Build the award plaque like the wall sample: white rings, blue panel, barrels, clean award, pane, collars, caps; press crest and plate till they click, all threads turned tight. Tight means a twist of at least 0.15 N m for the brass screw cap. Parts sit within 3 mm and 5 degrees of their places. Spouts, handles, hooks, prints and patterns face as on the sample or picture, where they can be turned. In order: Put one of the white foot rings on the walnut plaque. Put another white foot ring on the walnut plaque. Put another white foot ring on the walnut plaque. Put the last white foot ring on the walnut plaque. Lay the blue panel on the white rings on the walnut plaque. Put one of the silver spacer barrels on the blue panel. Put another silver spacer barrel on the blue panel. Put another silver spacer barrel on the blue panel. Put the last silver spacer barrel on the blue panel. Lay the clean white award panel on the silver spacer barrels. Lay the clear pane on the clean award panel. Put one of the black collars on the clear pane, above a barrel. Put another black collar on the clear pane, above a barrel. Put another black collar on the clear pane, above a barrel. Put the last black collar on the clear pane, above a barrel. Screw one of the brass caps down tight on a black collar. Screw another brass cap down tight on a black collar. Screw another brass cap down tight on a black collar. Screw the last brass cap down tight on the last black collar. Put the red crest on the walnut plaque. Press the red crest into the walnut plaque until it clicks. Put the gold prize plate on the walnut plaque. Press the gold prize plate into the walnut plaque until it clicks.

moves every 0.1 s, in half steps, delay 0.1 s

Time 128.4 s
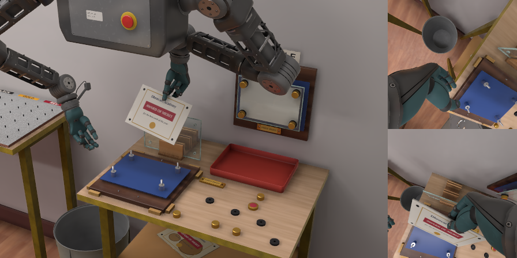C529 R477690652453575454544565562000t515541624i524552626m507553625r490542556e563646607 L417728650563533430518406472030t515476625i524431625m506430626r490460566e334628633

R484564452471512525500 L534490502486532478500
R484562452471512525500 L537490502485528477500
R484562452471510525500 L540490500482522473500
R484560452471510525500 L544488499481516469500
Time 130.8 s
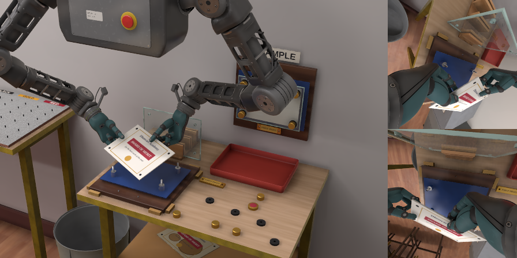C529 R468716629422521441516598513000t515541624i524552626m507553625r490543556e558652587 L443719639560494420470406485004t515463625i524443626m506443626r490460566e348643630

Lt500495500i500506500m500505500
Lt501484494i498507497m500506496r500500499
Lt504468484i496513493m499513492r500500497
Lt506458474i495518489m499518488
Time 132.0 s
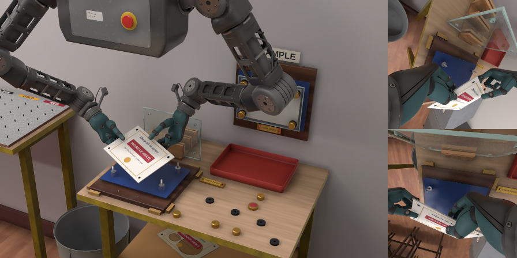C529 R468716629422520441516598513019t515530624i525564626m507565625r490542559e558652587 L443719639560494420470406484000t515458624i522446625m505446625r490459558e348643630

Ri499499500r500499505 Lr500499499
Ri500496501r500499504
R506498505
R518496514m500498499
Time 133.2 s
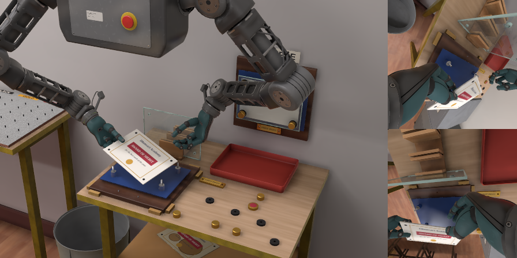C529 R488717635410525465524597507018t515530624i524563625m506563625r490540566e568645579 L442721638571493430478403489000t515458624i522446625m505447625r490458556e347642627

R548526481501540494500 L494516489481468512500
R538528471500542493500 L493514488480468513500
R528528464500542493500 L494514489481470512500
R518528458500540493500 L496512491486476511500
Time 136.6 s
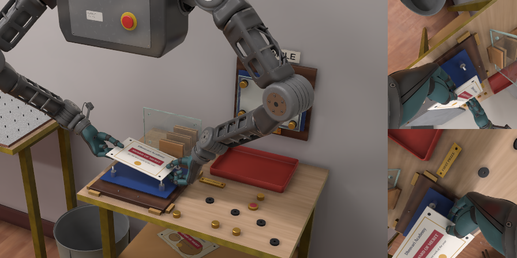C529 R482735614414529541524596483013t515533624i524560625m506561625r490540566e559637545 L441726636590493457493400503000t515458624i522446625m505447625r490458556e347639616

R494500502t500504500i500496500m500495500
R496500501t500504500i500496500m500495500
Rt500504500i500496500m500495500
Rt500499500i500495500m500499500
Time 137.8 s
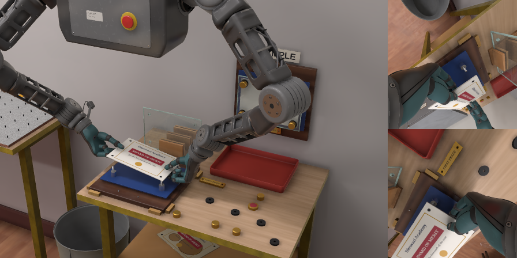C529 R481734614415532541527595482000t515540624i524554625m506554626r490540562e557637543 L441727636590501457500400499000t515459624i524446625m507446625r490457555e346637616

R502496499498502491500 L500506500511500521500t500484494
R502496499498500491500m500492496r500501497 L500506500513500523500t500485494
R500496500497500492500 L500506500513500523500i499508497m499508496
R502496499496500491500 L501504502513500523500t500486494
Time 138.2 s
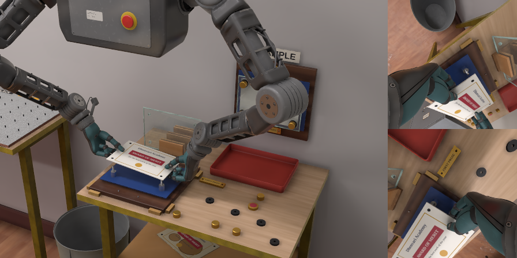C529 R481734614417537541532593481000t515540624i524554625m506554625r490541558e554637541 L441729636589518458516402491000t515458624i524445625m507446625r490457555e345636615

R502496499497500490500r500501499 L503506500513500523500
R502494499498500491500 L500506497513498523500
R502496499497502492500 L500506500513498520500t500487495
R503496500497502492500 L501506502509500516500
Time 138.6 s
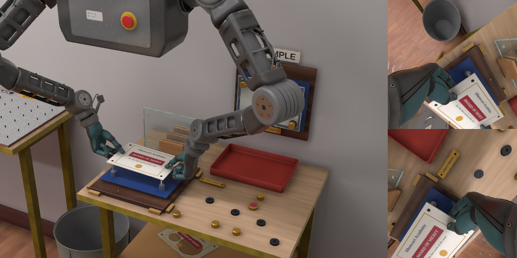C529 R481733614419543540538590479000t515539624i524554625m507554625r490542557e552637539 L441731636585536461531407483000t515458624i525445626m506446626r490457555e348635609

R500496500498500494500 L498506501506500508500
R501498502499500496500 L498504504502500503500t501487495
L498502501501500502500
R502500499 L498500501
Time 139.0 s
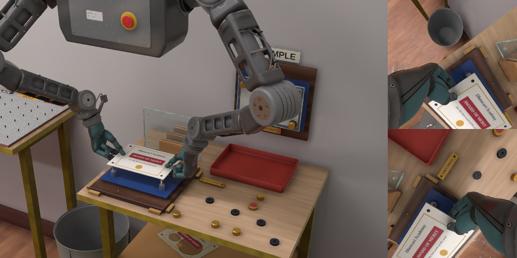C529 R482733614421547540541588478000t515539624i524554625m507554626r490542556e550637538 L441732636582543463538410479000t515459624i525445626m506445626r490457555e350636606

hold
hold
R500502497497500502500t502513495m499491496r500501499 L498502501498500501500
R500506497495500504500 L500506500495500504500
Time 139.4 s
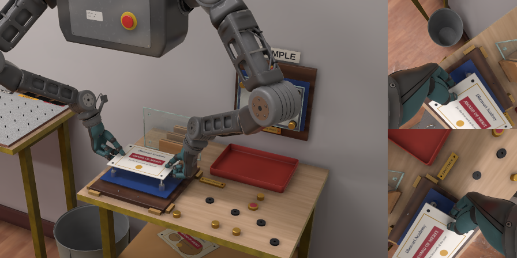C529 R482733614421547540541588477000t515539624i524554625m507554626r490542556e550637538 L441732636582543463538410479000t515459624i525445626m506445626r490457555e350636605

R503510498 L500508500
R502510499 L500510500
R502510499498500501500 L497512500
R502510499 L498510501
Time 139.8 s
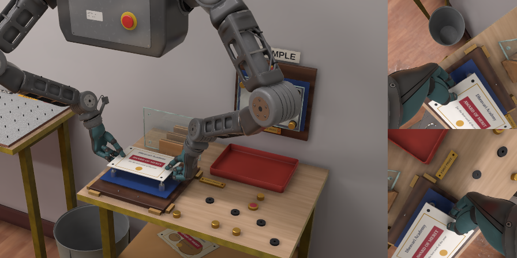C529 R481735614420547539540588476000t516539624i524554625m507554626r490543556e550638539 L442734636581544462539410481000t515459624i525445626m506445626r490457555e351637606

R503510500 L500510500t502487496
R502510499 L498510501
R500510500 L497510500
R500508500 L498508501
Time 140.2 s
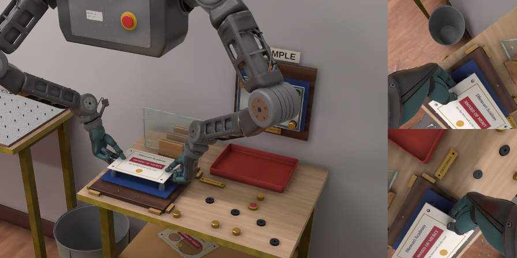C529 R482737614420546538539589475000t516539624i524553625m507554626r490543556e550639540 L442736636581544462539410481000t515459624i525445626m506445626r490457555e352638607

R502504499
hold
hold
R500502500500498493500t501507498i499497499m499495498 L500502500503500508500t501493498i499504499m500504498
R500504500499496486500t500501500i500499500m500499500 L500504500507500515500t500499500i500501500m500501500
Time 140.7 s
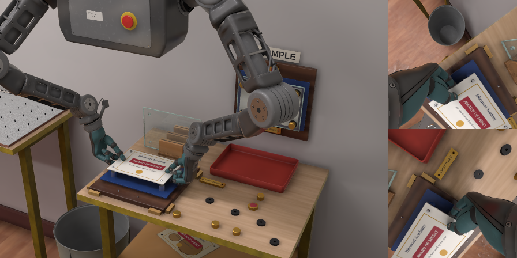C529 R482738614420546538539588475000t516539624i524553625m507554626r490543556e549639540 L442737636581543462539410481000t515459624i525445626m506445626r490457555e352639607

R500504500496496478500t500498500i500502500m500502500 L499504498510500523500t500502500i500498500m500498500
R498504501493496475500t500496500i500504500m500504500e470514497 L500504500513498523500t500504499i500497499m500496499
R497502502491498474500t500493500i500507500m500509499r500499502 L502502499514498525500t500509499i500492499m500493498r500501502
R497502502489498476500t500498500i500501500m500503499r500498504 L504502499512500526500t500502500i499499500m500500499r500502504
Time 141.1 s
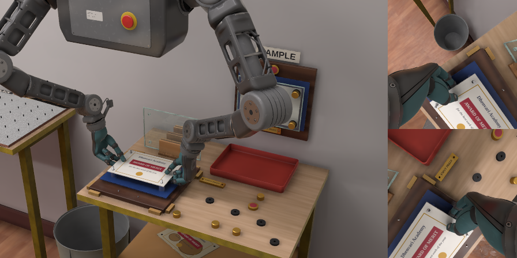C529 R482739614426557535551582475005t516537624i525557625m507557626r490543556e544641539 L441739636575556465550417476005t515462624i525442626m506442626r490457555e357639601

R498500501489500476500t500495500i499507499m499506499r500499505 L503500498512500526500t500507501i499493500m500494500r500502506
R498500501489500476500i499506499r500499505 L502500499512500526500m500495499r500502506e525506486
R502500499491500482500i499506499m499503500r500499505 L496500501510500520500t500504500i498495499m500495500r500501505e508506501
R508502497493500488500i500501500r500499505 L492502506508500514500i499500500m500498500r500500504e496506511
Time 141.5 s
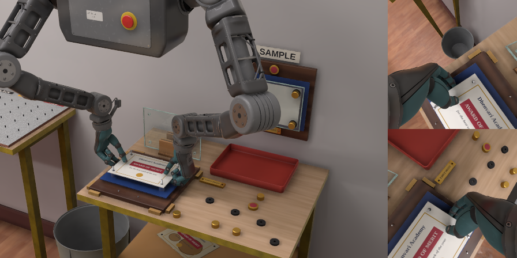C529 R482740614437571530564570469018t516531624i524564625m506564625r490541561e538645539 L441739636564571470564429470019t515469625i524435625m506436625r490459562e364640595

R514502495i500498501 L488502507i500502500e492502509
R512500493500500500500 L489500506500500500500
R512502493502500503500 L488500507498500497500m500500501
R511502494502500503500 L489500506498500497500i500501500m500501500
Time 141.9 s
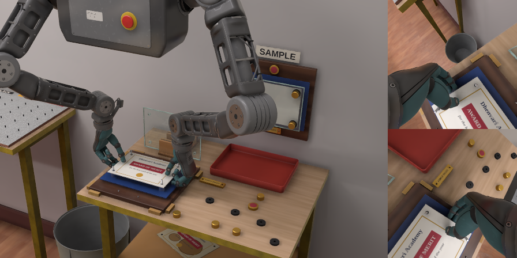C529 R484740613440575528568566467020t515530624i524565626m506564625r490540566e537645539 L439740637560575473568434468021t515470624i524435625m506434625r490459565e362640597

R508500497
Lm500501500
L500500500
hold
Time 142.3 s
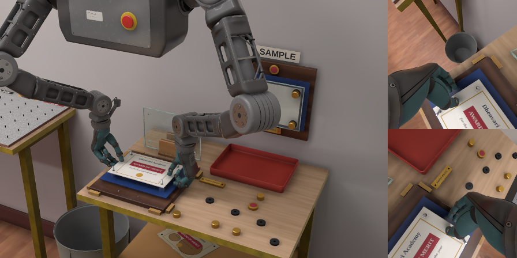C529 R486740612439574529567567468019t515530624i524564626m506564625r490540566e538644539 L438740638561574472567433468020t515470624i524436625m506435625r490459565e361640598

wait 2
R505486496 L494486502
R510470497500498500500i500499500m500499500 L489472506t500506500i500494500m500494500
R514458505502490496500t500505499i500497499m500497499r500500499 L483466508t500518500i500482500m500483500
R513456520504480489500t499500500i500499500m500499500r500499500 L483470508499500498500t500529500i500472500m500474500
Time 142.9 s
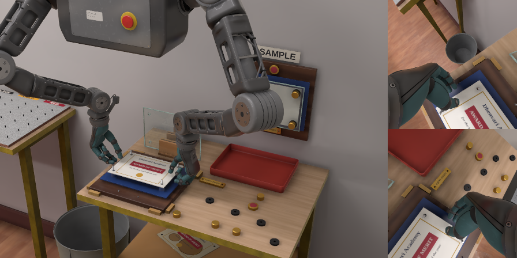C529 R487736612439574528567567469019t515530624i524564626m506564625r490540566e540642538 L436736639561574472567433469027t515474625i524432625m506432625r490459566e360638598

R506462534505472484500t500505499i500497499m500498499r500500499 L483480508498500497500t501531499i500470500m500467500
R498470544507468482500t500499500i500501500m500501500r500500501 L483490508498500494500t500525498i500479499m500475499
R495476546508466481500t500504499i500498499m500498499r500500499e501526534 L483496511498500494500m500486499
R495474546507466480500t501508498i499496499m500496499r500500497e502526536 L482498509498500494500i500494499
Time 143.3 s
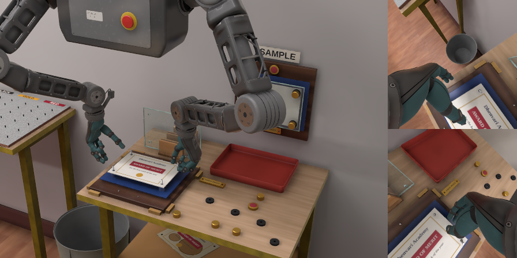C529 R488730618443580520579560486014t515533624i524562625m506563625r490540566e542644540 L433733640563572471565431469096t515509624i524398625m506396625r490459566e356636598

R495472546507466480500t501512497i499494499m500494498 L482498509498500494500
R494470548507466480500r500500497 L480498507498500494500
R492468549507466482500t499491503i501504502m500504502r500500503 L482498509496500495500
R492466549507466482500t499488503 L483498511496500495500e477492523
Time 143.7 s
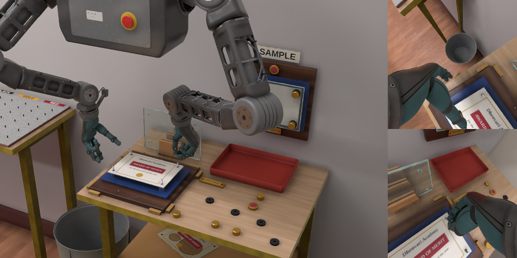C529 R487724627451586511587548509000t516544621i523557624m506557623r490540562e542649547 L429732642566569470562428470096t515512623i524394624m506394625r490459566e351633600

R493466550507466480500i501505501 L483500511498500494500
R492466549507466480500 L480500507498502494500
R492466549507466480500 L481500505496500495500
R490466550507464482500 L482498509496500495500
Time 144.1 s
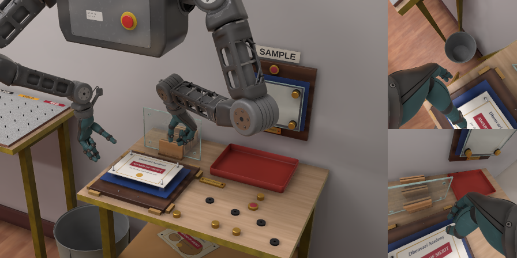C529 R486717637461592505588536532016t515532624i524562625m506562625r490540566e540653555 L426732643568566468559425471096t515512623i524394624m506394625r490459566e347632604

R492466552507464482500e504518552 L482498509497500492500
R490466550508466481500e504516552 L482498509
R490468550507466480500e503514550 L482500509498500494500
R489470548507466480500e500512550 L483500508496500495500
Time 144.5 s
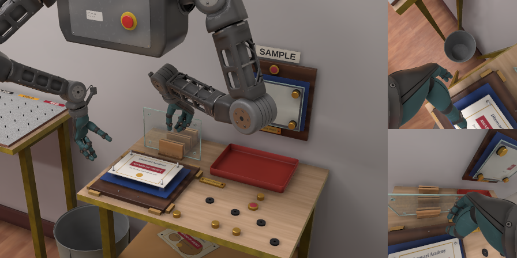C529 R485711647473596502581522554016t515532624i524563625m506562625r490540566e541657565 L422732645571563467557422473096t515512623i524394624m506394625r490459566e343629607

R490474550505466481500e503510550 L482498509495500494500
R492476549507466482500e505508549 L482498509498500494500
R492480549507466482500e506506548 L482498509498500494500
R492484549508466481500e508504547 L483500508498500494500
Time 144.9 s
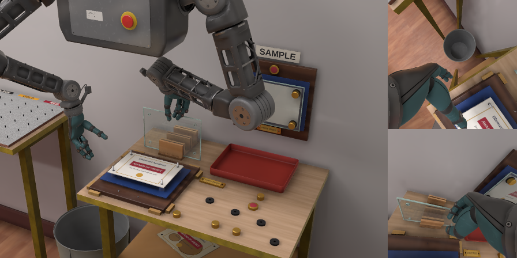C529 R483706657486599501568509573016t515532624i524563625m506562625r490540566e541659575 L419731647573559466553419474096t515512623i524394624m506394625r490459566e340627611

R494490548508466481500e510502546 L482498509496500495500
R494498545508466481500e511500544 L482498509498500494500
R496504538505472484500 L482498509498500494500
R497508530503478488500 L482500509498500494500
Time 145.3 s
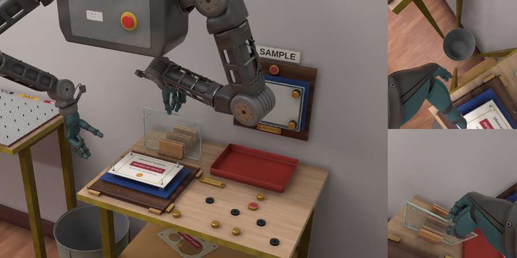C529 R482704666499600505550496587016t515532624i524563625m506562625r490540566e543660584 L415731648576555465550417476096t515512623i524394624m506394625r490459566e337625615

R499506516502488493500 L483500508496500495500
L482498506495500494500
R500500500 L483498508
L483498508498500494500
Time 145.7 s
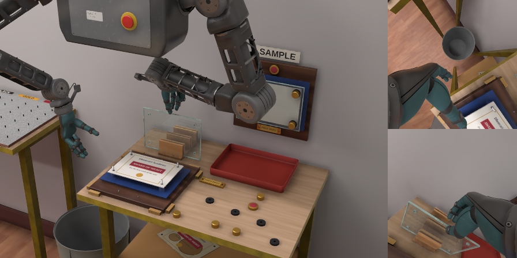C529 R482705669503600506543493590016t515532624i524563625m506562625r490540566e544659588 L412730649578551463546414478096t515512623i524394624m506394625r490459566e334622619

L491500504
hold
L500500500
hold
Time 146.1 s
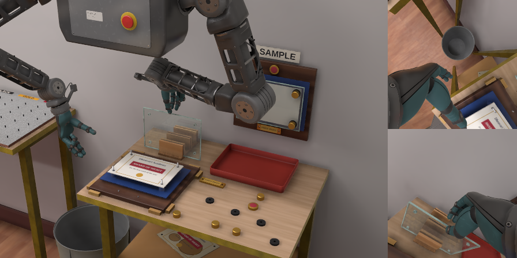C529 R482705669503600506543493590016t515532624i524563625m506562625r490540566e544659588 L410730650579549463544413479096t515512623i524394624m506394625r490459566e332621621

hold
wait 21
R501508502500498500500
R501516504
R501526504
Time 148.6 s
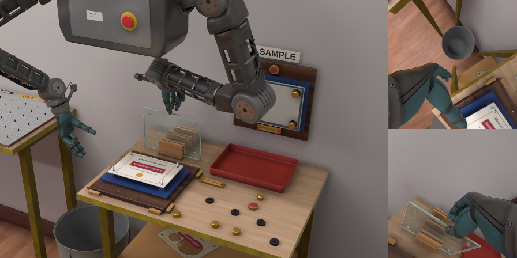C529 R482706669502600506542493590016t515532624i524563625m506562625r490540566e544659588 L410730650579549463545413479096t515512623i524394624m506394625r490459566e332621621

R500530503
R500532500
R499532498t500504500i500495500m500495500
R500526500
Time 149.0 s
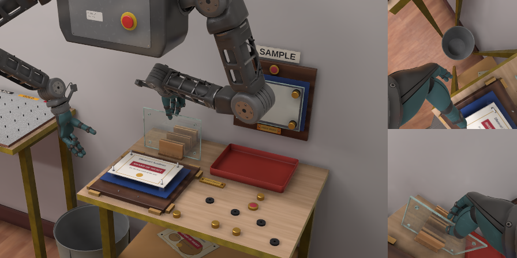C529 R482712670503600506542493590016t515532624i524562625m506562626r490540566e543660587 L410730650579549463545413479096t515512623i524394624m506394625r490459566e332621621

R500518500t500504500i500494500m500494500
R500508500t500504501i500494500m500494500
Ri500494500m500494500
Rt500505500i500494500m500495500
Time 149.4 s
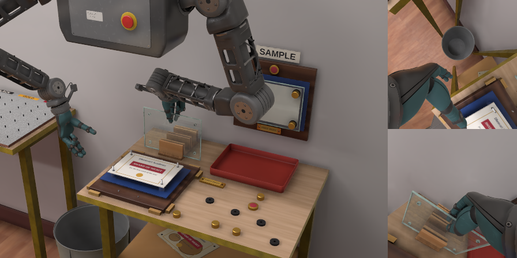C529 R482715670502600506542493590003t515537625i524555626m506555626r490540566e543660587 L410730650579549463545413479096t515512623i524394624m506394625r490459566e332621621

Rt500508497i499496498m500496498
Rt502525489i497489494m499490493r500500498
Rt505538479i495483491m498483489r500500497
Rt506540476i494480490m498481488r500500497
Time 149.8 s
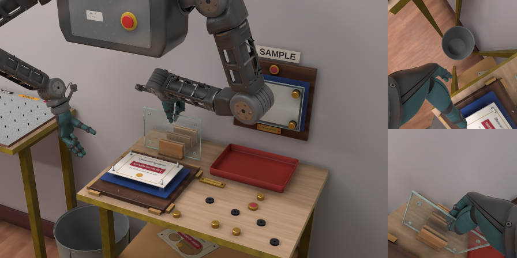C529 R482715669502600506542493590000t515539624i524552625m506553625r490540565e543660587 L410730650579549463545413479096t515512623i524394624m506394625r490459566e332621621

Rr500500497
R501494502i496479489r500500497
R500492500t506538477r500500497
R500490500m497480487r500500497
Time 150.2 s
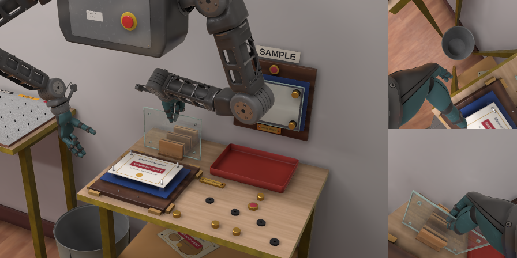C529 R482715669502600506542493590000t515540624i523553625m507553625r490540561e543660587 L410730650579549463545413479096t515512623i524394624m506394625r490459566e332621621

R499484498498500501500
R499468498494500502500r500501498e508496507
R498446494491500504500e507496510
R497432492489500506500e506498508
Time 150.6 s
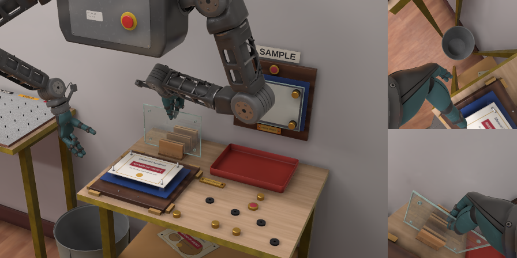C529 R482711669501600504542496591000t515540624i523553625m507552625r490541558e543660587 L410730650579549463545413479096t515512623i524394624m506394625r490459566e332621621

R497438490483500508500r500501499e502500509
R500460493476500511500
R502482496468500514500
R502496496465500517500m498481488r500501499
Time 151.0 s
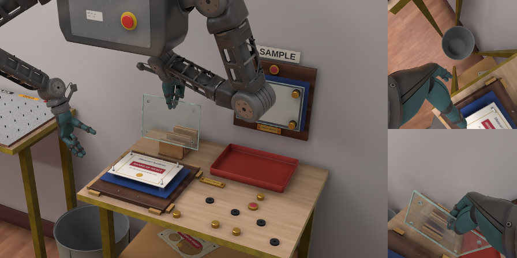C529 R482701667495599491542510590000t515540624i523553625m507552625r490542557e544659589 L410730650579549463545413479096t515512623i524394624m506394625r490459566e332621621

R500500493463500518500
R500502490463500518500
R499504488465500517500
R497508487465500517500
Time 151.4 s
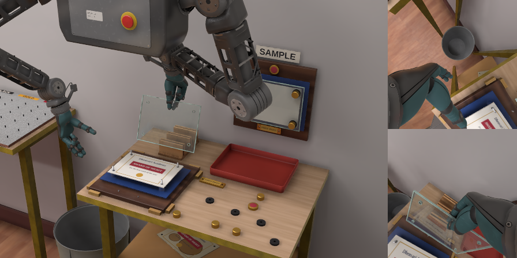C529 R481701664484593467539537584000t515540624i523553625m506552625r490543556e541660592 L410730650579549463545413479096t515512623i524394624m506394625r490459566e332621621

R496512485465500517500
R495514484462500516500
R493518480462500516500
R491520479465500517500e485502514
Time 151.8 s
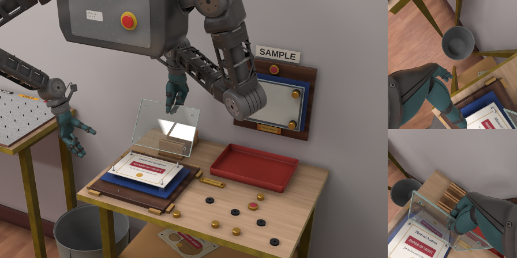C529 R480703660474579445533561572000t515540624i523553625m506552625r490543556e538661594 L410730650579549463545413479096t515512623i524394624m506394625r490459566e332621621

R491524474465500517500
R488526474465500517500
R484530472463500518500
R481534469463500518500e483504511
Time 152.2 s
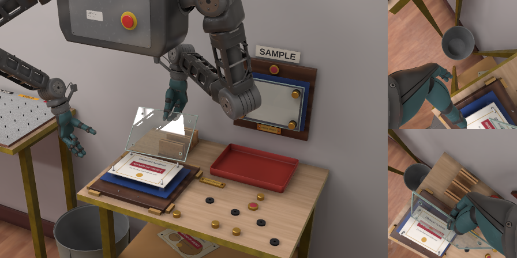C529 R477707654466560428525580555000t515540624i523553625m506552624r490543556e535662597 L410730650579549463545413479096t515512623i524394624m506394625r490459566e332621621

R482538466465500517500e492500516
R482540466465500517500e500498523
R478542464465500517500t505539477m499482489e501496527
R475544464465500517500e503494533
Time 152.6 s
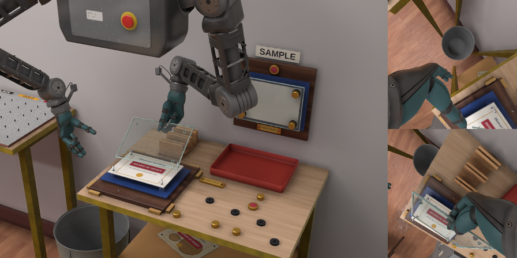C529 R473714647461536416515593533000t515540624i523553625m506552624r490543556e532662599 L410730650579549463545413479096t515512623i524394624m506394625r490459566e332621621

R476542465467500516500e502492536
R481536472473500513500e500494533
R487526480480500510500e498496524
hold
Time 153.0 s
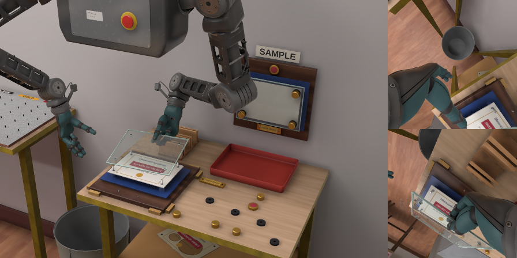C529 R469721640459514410505599513000t515540624i523553625m506552624r490543556e532661606 L410730650579549463545413479096t515512623i524394624m506394625r490459566e332621621

hold
hold
hold
hold
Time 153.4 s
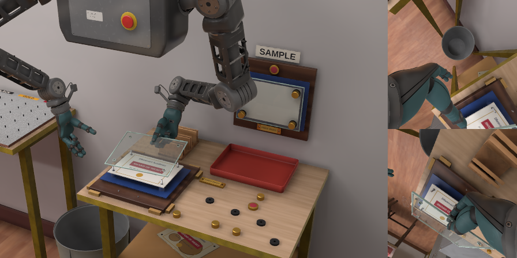C529 R468722639458511410504599510000t515540624i523553625m506552624r490543556e532660607 L410730650579549463545413479096t515512623i524394624m506394625r490459566e332621621

hold
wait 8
Rt504539477
hold
hold
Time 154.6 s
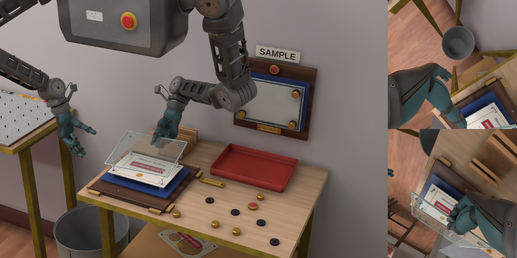C529 R468722639458511410504599511000t515540624i523553625m506552624r490543556e532660607 L410730650579549463545413479096t515512623i524394624m506394625r490459566e332621621

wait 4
R499508498495502504500
R499518498492504506500e499496511
R499524498492504509500e499494518
R500524500492504509500e497494520
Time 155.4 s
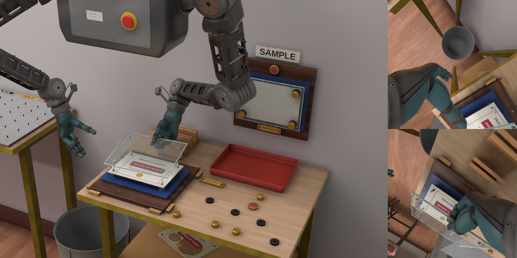C529 R468724639457508410502600508000t515540624i523553625m506552624r490543556e532660608 L410730650579549463545413479096t515512623i524394624m506394625r490459566e332621621

R499520498
R499516498497502502500
hold
hold
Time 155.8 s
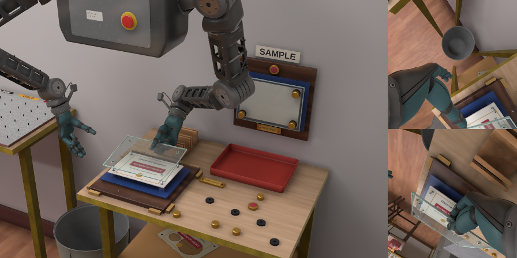C529 R468728639455504411499600505000t515540624i523553625m506552624r490543556e531660611 L410730650579549463545413479096t515512623i524394624m506394625r490459566e332621621

hold
hold
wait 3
Rt504539477i496480490m499483490
hold
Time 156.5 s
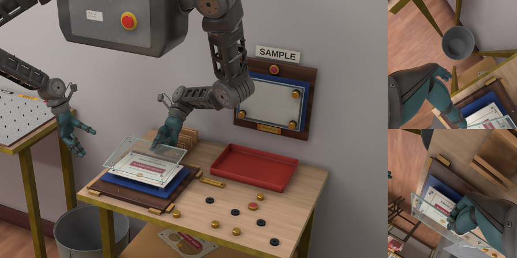C529 R468728639455504411499600505000t515540624i523553625m506552624r490543556e531660611 L410730650579549463545413479096t515512623i524394624m506394625r490459566e332621621

hold
hold
Ri495481491m499482490
hold
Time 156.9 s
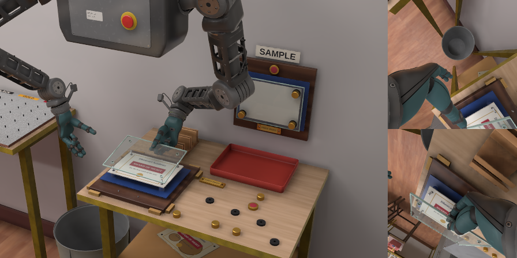C529 R468728639455504411499600505000t515540624i524552625m506552625r490543556e531660611 L410730650579549463545413479096t515512623i524394624m506394625r490459566e332621621

hold
hold
Ri495483491
hold
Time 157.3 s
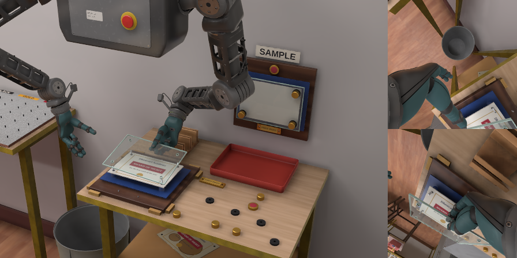C529 R468728639455504411499600505000t515540624i524552625m505552625r490543556e531660611 L410730650579549463545413479096t515512623i524394624m506394625r490459566e332621621

Ri495481490
Ri496479489
hold
Ri495482491
